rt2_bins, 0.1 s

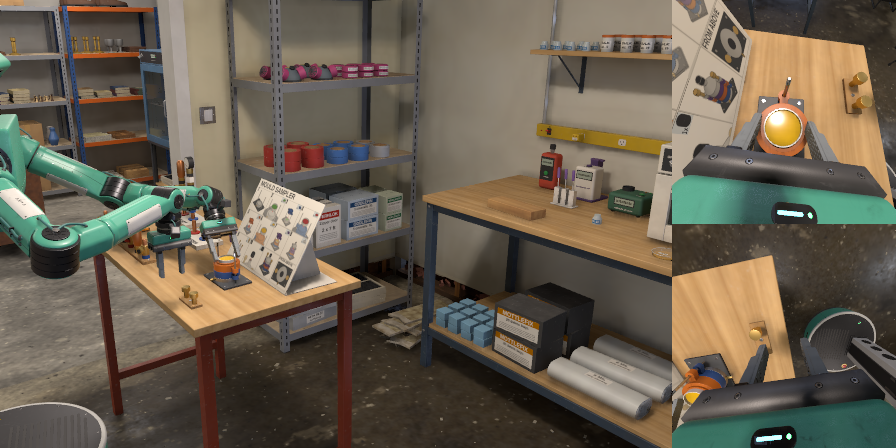R 520 -349 127, -1 1 -100, -97 -24 1, 48. L 715 -171 84, 9 -63 -77, -99 -15 0, 64. Base. Camera 331 -2049 788, 36 88 -30, 93 -38 0

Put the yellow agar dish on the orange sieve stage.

0 128 128 128 128 128 128 144 128 128 129 128 128 128 92 128 128 128
